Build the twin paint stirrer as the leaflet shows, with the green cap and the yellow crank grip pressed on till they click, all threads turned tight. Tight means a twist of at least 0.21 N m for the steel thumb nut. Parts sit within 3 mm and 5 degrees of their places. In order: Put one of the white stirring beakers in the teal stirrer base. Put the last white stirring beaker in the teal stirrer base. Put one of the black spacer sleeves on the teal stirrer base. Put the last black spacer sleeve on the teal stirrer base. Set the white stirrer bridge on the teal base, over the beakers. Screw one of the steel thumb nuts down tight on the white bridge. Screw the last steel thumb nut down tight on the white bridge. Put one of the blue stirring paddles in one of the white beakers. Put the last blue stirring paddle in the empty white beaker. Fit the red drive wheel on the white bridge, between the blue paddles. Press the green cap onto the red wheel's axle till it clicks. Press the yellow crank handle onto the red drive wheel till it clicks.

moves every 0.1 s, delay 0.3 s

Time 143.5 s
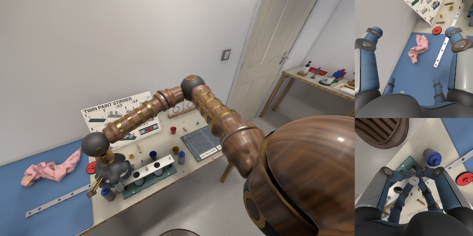C543 R433665315500600499448501586035t500472678i526496678m505527678r474505677e518576374 L320616278515554583599488490195t500610679i610500679m500390679r390500679e368632152

hold
hold
R503485501501499501500t500496500i504500500m499504500r493499501e500490500
R505471503503498501500r492499501e503478502
R515465512507496503500i504500500r495500500e514469504
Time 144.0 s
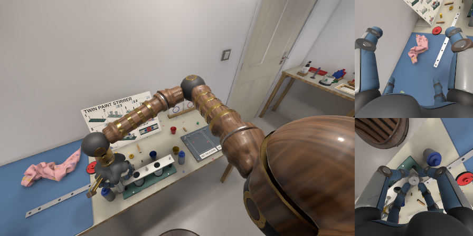C543 R433665315500600499448501586041t500469679i530500679m501530679r471501678e518576374 L320616278515554583599488490195t500610679i610500679m500390679r390500679e368632152

R526466522512494505500m500502500r499500500e525466505
R533471530513494504500r501500500e535469506
R536478534511494503500e542473505
R537485536510494503500e547478503
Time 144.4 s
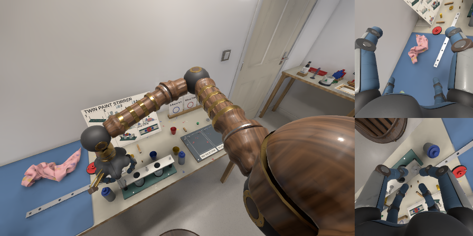C543 R437653320496600507445492583049t500466679i534500679m500534679r464500679e521568375 L320616278515553583599488490195t500610679i610500679m500390679r390500679e369632152

R538488537509495502500e551480501
R538490537507495501500e554484498
R538491537505495500500e556486495
R539493537503495499500e556488491
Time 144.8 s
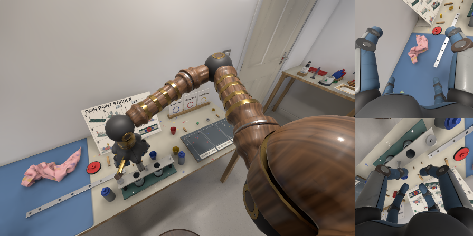C543 R452645335489597523438475575050t500466679i535500679m500535679r465500679e540556377 L320616278515553583599488490195t500610679i610500679m500390679r390500679e368632152

R539494538502495498500e556489488
R539496539501495498500e556492485
R539496539501495498500e555494483
R539498538501495498500e550495481
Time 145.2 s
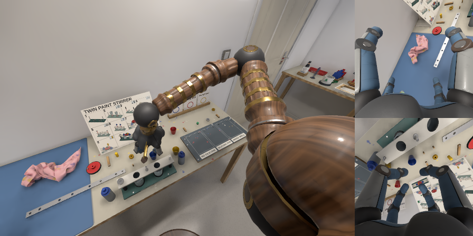C543 R466641350487595528433471568050t500466679i535500679m500535679r465500679e566549375 L320616278515553583599488490195t500610679i610500679m500390679r390500679e368632152

R538499538501496499500e546495479
R538500538501496499500e543495478
R539500538501495498500
R539501539501495498500
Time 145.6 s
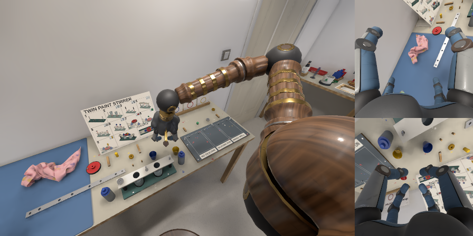C543 R485640369488595528426472562050t500466679i535500679m500535679r465500679e590546367 L320616277515553583599488490195t500610679i610500679m500390679r390500679e368632152

R539502538501496499500e532501479
R538503538501496499500e526500481
R538504538501495498500e523500483
R538505538501495498500e520504485
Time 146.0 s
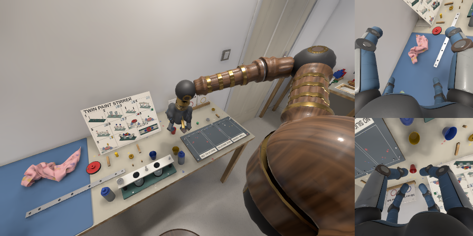C543 R501640386488595528421473556050t500466679i535500679m500535679r465500679e608545357 L320616278515553583599488490195t500610679i610500679m500390679r390500679e368632152

R538506538501495498500e518506487
R538508537501495499500e514507489
R538508537501495499500e512508491
R538510537501495498500e509510494
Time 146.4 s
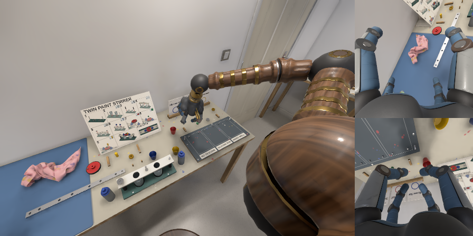C543 R518642403488595528417475549050t500466679i535500679m500535679r465500679e619545349 L320616278515553583599488490195t500610679i610500679m500390679r390500679e368632152

R537512537500495498500e505512498
R536513537498496497500e500513503
R536514537496495496500e493515510
R535518536494495495500e488517515
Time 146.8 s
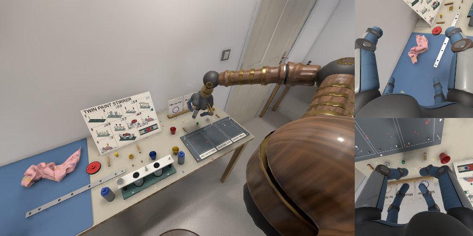C543 R534647420488596527412477542050t500466679i535500679m500535679r465500679e625549344 L319616278515554583599488490195t500610679i610500679m500390679r390500679e367632152

R534521535493495495500e483519519
R531526533492494494500e477522523
R528531530491494494500e472524525
R522536524491495495500e469529526
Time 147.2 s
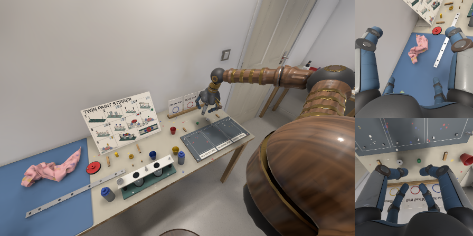C543 R548653435491598520409484538050t500466679i535500679m500535679r465500679e623556347 L319616278515554583599488490195t500610679i610500679m500390679r390500679e367632152

R515539517492496495500e469529522
R507534508495497496500
R502524502
R500511499
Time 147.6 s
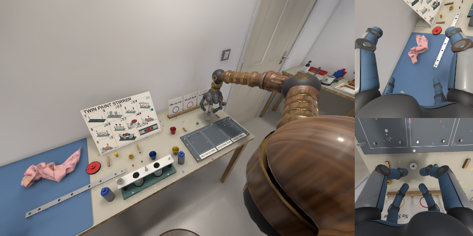C543 R562669448497600503405496530050t500466679i535500679m500535679r465500679e613567357 L319616277515554583599488490195t500610679i610500679m500390679r390500679e367632152

hold
hold
R500499499
hold
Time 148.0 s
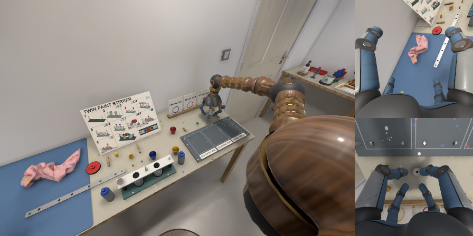C543 R563678449499600500404500528050t500466679i535500679m500535679r465500679e607574360 L320616277515554583599488490195t500610679i610500679m500390679r390500679e367632151

hold
hold
hold
hold
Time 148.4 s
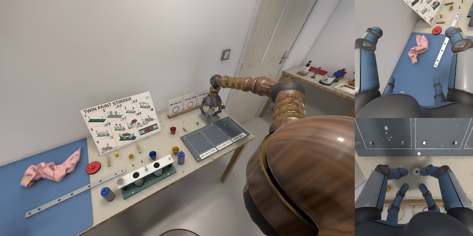C543 R563678449500600500404500528050t500466679i535500679m500535679r465500679e607574361 L320616277515554583599488490195t500610679i610500679m500390679r390500679e367632152

R500499499
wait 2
R497509493
R495518489
R497521492e497509501
R500517497
R500513499
R500508499
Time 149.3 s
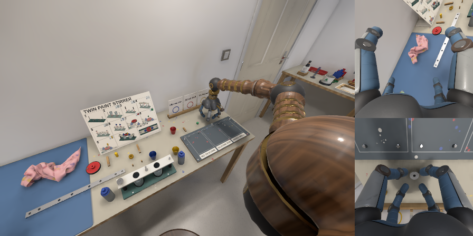C543 R562684447500600500404500528050t500466679i535500679m500535679r465500679e608576360 L320616277515554583599488490195t500610679i610500679m500390679r390500679e367632152

R500502499
hold
R501499499
hold
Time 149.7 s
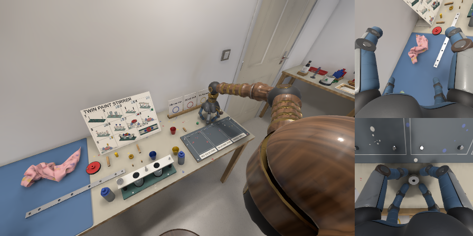C543 R561689447500600500404500528050t500466679i535500679m500535679r465500679e607579360 L320616277515554583599488490195t500610679i610500679m500390679r390500679e368632151

Rt500502500i497500500m500497500r503500500
Rt500505500i495500500m500495500r505500500
Ri495500500m500495500r505500500
Rt500505500i495500500m500494500r506500500
Rt500505500i494500500m500494500r506500500
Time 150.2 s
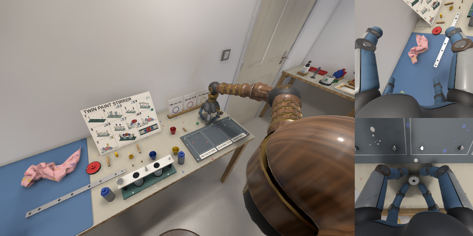C543 R562689447500600500404500528049t500466679i534500679m500534679r466500679e607579360 L320616277515554583599488490195t500610679i610500679m500390679r390500679e368632152

Ri494500500m500494500r506500500
Rt500505500i494500499m500494499r506500499
Rt500505500i494500499m500494499r506500499
Rt500505500i495500500m500494500r506500500
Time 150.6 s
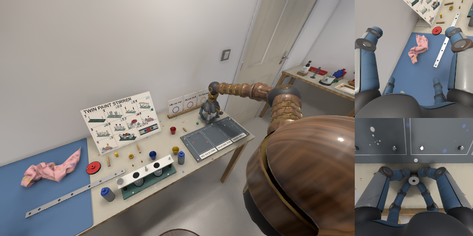C543 R561689447500600500404500528036t500472679i528500679m500528679r472500679e607579360 L320616277515554583599488490195t500610679i610500679m500390679r390500679e368632152

Rt500501500i500501500m500499500r501500500
Rt500504497i494500496m500493496r507500496
Rt500509495i487500492m500487492r513500492
Rt500512493i482500490m500482490r517500490
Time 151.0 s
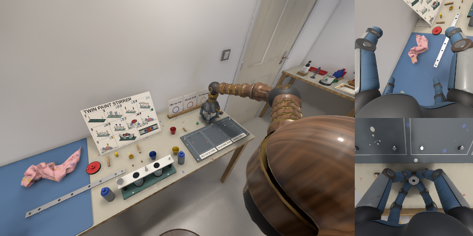C543 R561689447500600500404500528025t500477679i522500679m500522679r478500679e607579360 L320616277515554583599488490195t500610679i610500679m500390679r390500679e368632152

Rt500511494i484500491m500484491
hold
Ri484500492
Rr516501491
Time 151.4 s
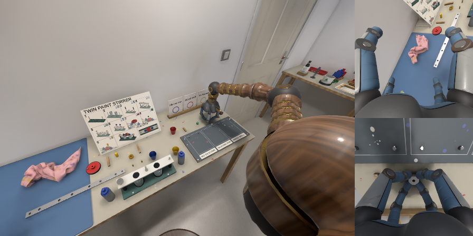C543 R561689447500600500404500528023t500478678i521500678m500521678r479500678e607579360 L320616277515554583599488490195t500610679i610500679m500390679r390500679e368632151

R500497499
R500485498501499500500
R499470496503497500500
R495459489508495501500e522470487
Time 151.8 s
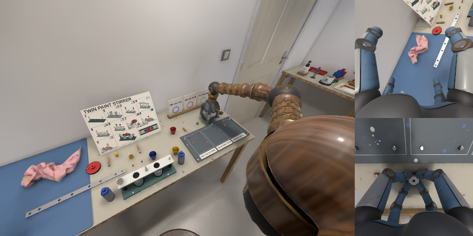C543 R561689447500600500404500528022t500479678i521500678m500521678r479500678e607579360 L320616277515554583599488490195t500610679i610500679m500390679r390500679e368632152

R488455480512492502500e529465480
R483457472514490501500e530466476
R478463466513490501500e526470476
R475470463512490501500e520473479
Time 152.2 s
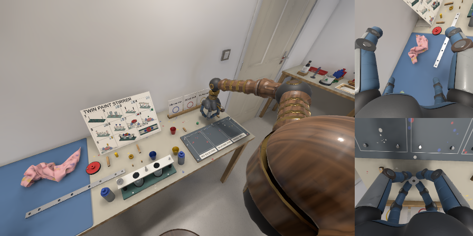C543 R561681445500600504403499525022t500479678i521500678m500521678r479500678e613571357 L320616277515554583599488490195t500610679i610500679m500390679r390500679e368632151

R473476461510489500500e515476482
R472478459506489498500e506478490
R471481458502490497500e499481497
R470484458500490497500e495483501
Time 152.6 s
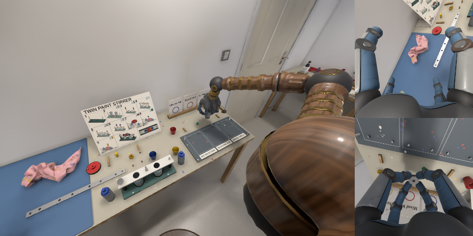C543 R551662432496596526401494508022t500479678i521500678m500521678r479500678e624557346 L319616278515553583599488490195t500610679i610500679m500390679r390500679e368632152

R470487458500489497500e491484504
R470489457499489497500e490486506
R470490457499490497500e489488508
R470492457500490497500e485490511
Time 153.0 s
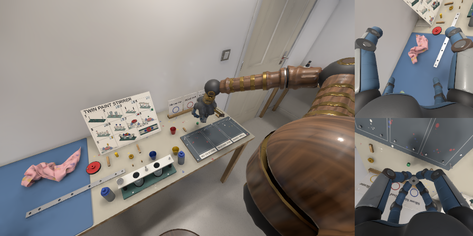C543 R538653414495595532400498492022t500479678i521500678m500521678r479500678e626547343 L319616278515554583599488490195t500610679i610500679m500390679r390500679e367632152

R470494457500489497500e482491513
R470495456500489496500t500510495i484499492m501484491
R470496456500489496500
R470498456500489497500
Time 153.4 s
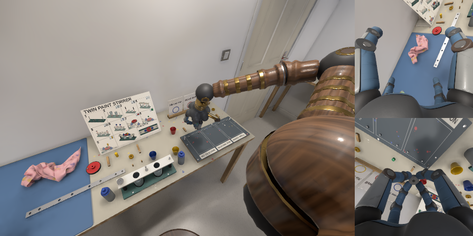C543 R524649395495595532403503476022t500479678i521500678m500521678r479500678e621542346 L319616278515554583599488490195t500610679i610500679m500390679r390500679e367632152

R470499456499489497500e467497522
R470501457496489496500e461497524
R470502458493489495500e459500524
R471504460489489496500e461504521
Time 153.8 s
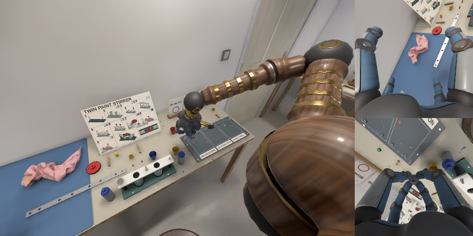C543 R511647376495595532409508460022t500478678i521499678m500520678r479500678e611540354 L320616278515554583599488490195t500610679i610500679m500390679r390500679e368632152

R474506464487489496500
R478509470485489496500
R483511476485490497500
R490514486488493498500
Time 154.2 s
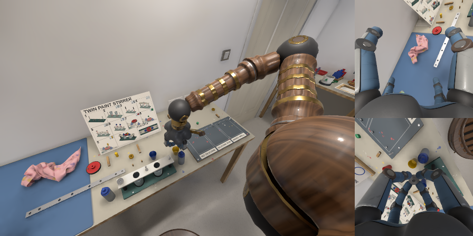C543 R498648358497597522417510445022t500478678i521499678m500520678r479500678e594539364 L320616278515554583599488490195t500610679i610500679m500390679r390500679e368632152

R497516494493496499500
R501510499497498500500
hold
R501499499
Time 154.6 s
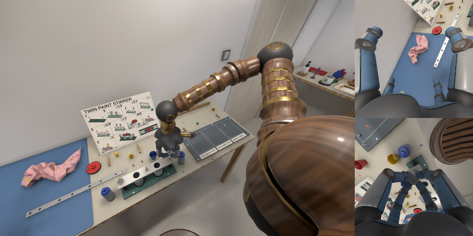C543 R490654346500600502426502432022t500478678i521499678m500520678r479500678e584546370 L320616278515554583599488490195t500610679i610500679m500390679r390500679e368632152

hold
R501500500
hold
hold
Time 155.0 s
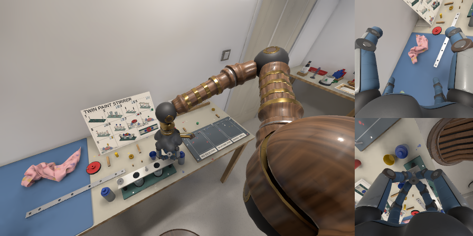C543 R490656346500600500428500431022t500478678i521499678m500520678r479500678e584549370 L320616277515554583599488490195t500610679i610500679m500390679r390500679e368632152

hold
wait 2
Ri483500491r515501492
R502500500
hold
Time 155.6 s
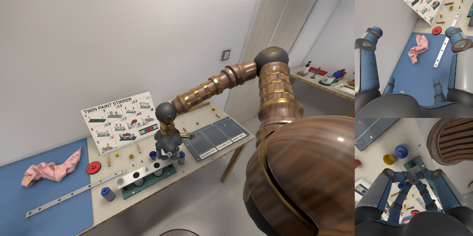C543 R490657346500600500428500431022t500478678i521499678m500520678r479500678e584549370 L320616277515554583599488490195t500610679i610500679m500390679r390500679e368632152

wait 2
R502500500
R502503500
R502505500
R502505500e500501501
R502505500e500501501
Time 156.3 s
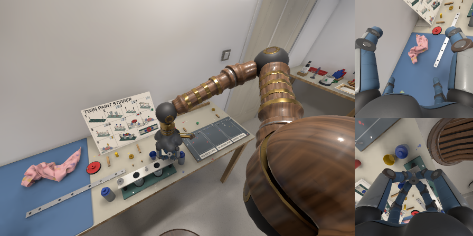C543 R490657346500600500428500431022t500479678i521499678m500520678r479500678e584549370 L320616277515554583599488490195t500610679i610500679m500390679r390500679e368632152

R502505500e499503501
R501505500e500504502
R501505500e500504502
R501505499e500504502
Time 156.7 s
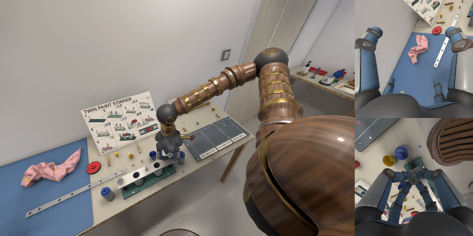C543 R490659346500600500428500431022t500479678i521499678m500520678r479500678e584550370 L320616277515554583599488490195t500610679i610500679m500390679r390500679e368632152

R501499500
R501499500m500486493r514500493
hold
hold
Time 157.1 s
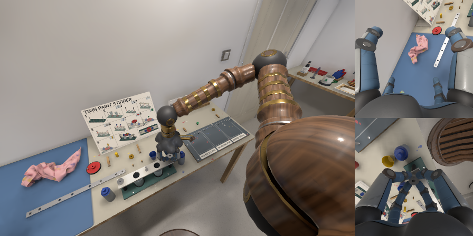C543 R490661347500600500428500431022t500478678i521499678m500520677r479500678e584551371 L320616278515553583599488490195t500610679i610500679m500390679r390500679e368632152

hold
hold
hold
R501501499
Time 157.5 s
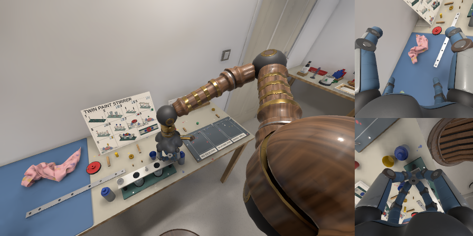C543 R490661347500600500428500431022t500478678i521499678m500520678r479499678e584551371 L320616278515554583599488490195t500610679i610500679m500390679r390500679e368632152

R502502499
R502503499
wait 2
R501498499
R501494499500500501500
R501494500i484499491r515501492
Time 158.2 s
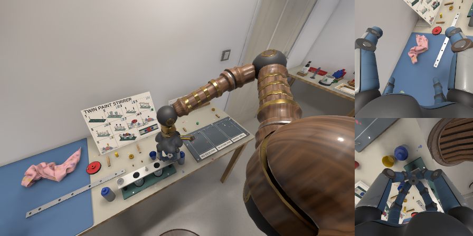C543 R490661347500600500428500431022t500478678i521500678m500520678r479499678e584551371 L320616278515553583599488490195t500610679i610500679m500390679r390500679e368632152

R502497500
hold
hold
hold
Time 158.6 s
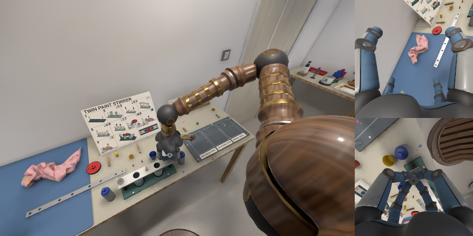C543 R490659346499600500428500431023t500478678i521500678m500520678r479499678e585550370 L320616278515554583599488490195t500610679i610500679m500390679r390500679e368632152

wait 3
R501501499
R501501499500500499500
hold
R501500499
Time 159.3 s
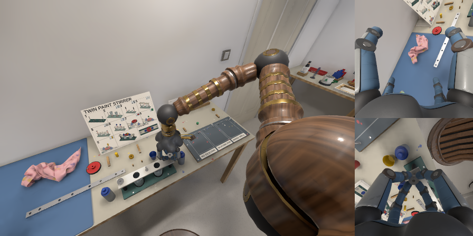C543 R490659347499600500428500431023t500478678i521499678m500520678r479500678e585550370 L320616277515554583599488490195t500610679i610500679m500390679r390500679e368632152

R502502499
R502504499
R501505500
R501506500
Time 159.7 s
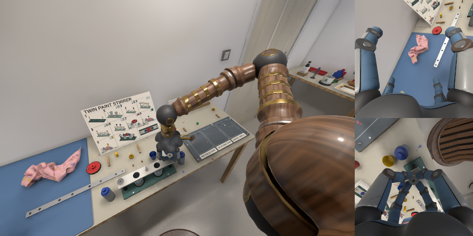C543 R490660346501600500428500431023t500478678i521499678m500520678r479500678e584551371 L320616277515554583599488490195t500610679i610500679m500390679r390500679e368632152

R501499500
hold
hold
hold
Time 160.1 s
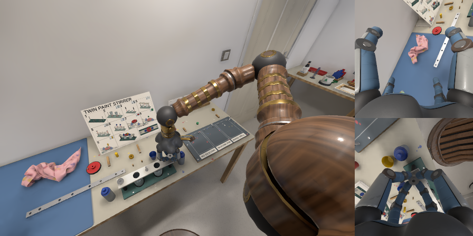C543 R490661347500600500428500431022t500478678i521499678m500520678r479499678e583552371 L320616278515553583599488490195t500610679i610500679m500390679r390500679e368632152

hold
hold
R501500499
R501502499
R501503500
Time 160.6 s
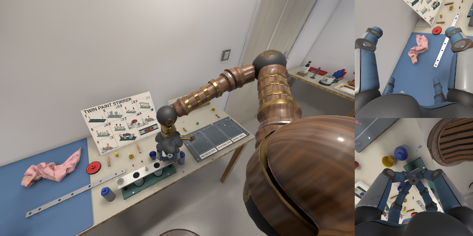C543 R490661346500600500428500431022t500478678i521499678m500520678r479500678e584552371 L320616277515554583599488490195t500610679i610500679m500390679r390500679e368632152

R502504500
hold
hold
hold
hold
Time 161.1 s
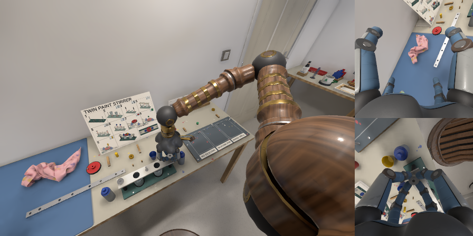C543 R490661347500600500428500431022t500478678i521499678m500520678r479500678e584552371 L320616278515553583599488490195t500610679i610500679m500390679r390500679e368632152

hold
R502502499
R502501500
R502501499t500511494
R501500499
hold
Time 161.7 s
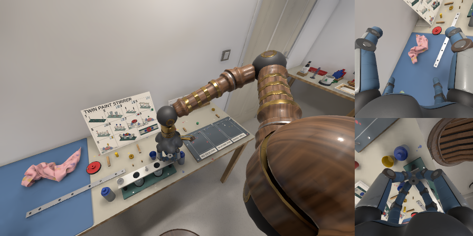C543 R490661346500600500428500431022t500478678i521499678m500520678r479500678e584552371 L320616278515554583599488490195t500610679i610500679m500390679r390500679e368632152

R501499499
R501499500
R500500501
R500501501
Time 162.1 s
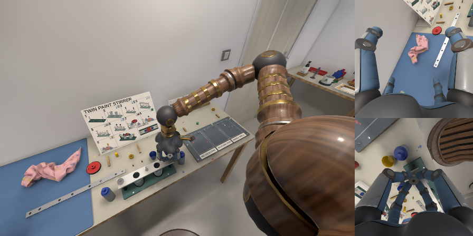C543 R490661346500600500428500431022t500478678i521499678m500520678r479500678e584552371 L320616278515554583599488490195t500610679i610500679m500390679r390500679e368632152

R501502500
R502503500
R502502499
hold
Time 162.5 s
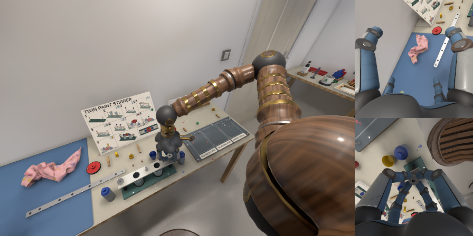C543 R490661347500600500428500431022t500479678i521499678m500520678r479500678e583552371 L320616277515554583599488490195t500610679i610500679m500390679r390500679e368632152

R504498501
R503499501
R502500500
R502501500500500500500
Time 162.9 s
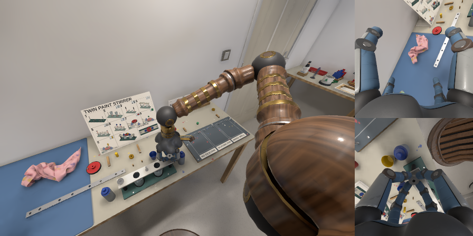C543 R490661346500600500428500431022t500479678i521500678m500521678r479500678e584553371 L320616278515554583599488490195t500610679i610500679m500390679r390500679e368632152

R502503500
R501503500499500500500
R501503500
hold
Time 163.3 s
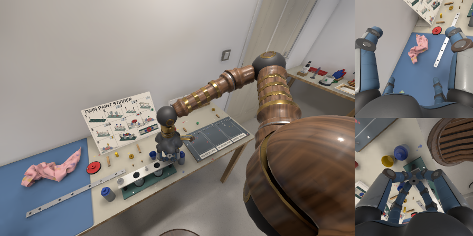C543 R490662347500600500428500431022t500479678i521500678m500521678r479500678e584553371 L320616278515554583599488490195t500610679i610500679m500390679r390500679e368632152

R502502499
R502502499499500500500
R501502500
R501502500
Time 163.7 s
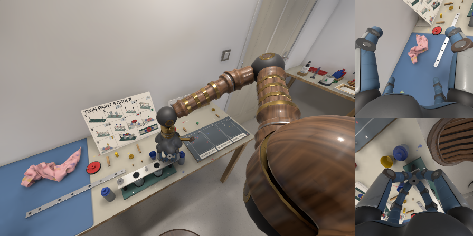C543 R490663347500600499428499431022t500479678i521500678m500521678r479500678e584554371 L320616278515554583599488490195t500610679i610500679m500390679r390500679e368632152

R502502499500500499500
R502502499m501484491
R501503500
R502502500499500500500
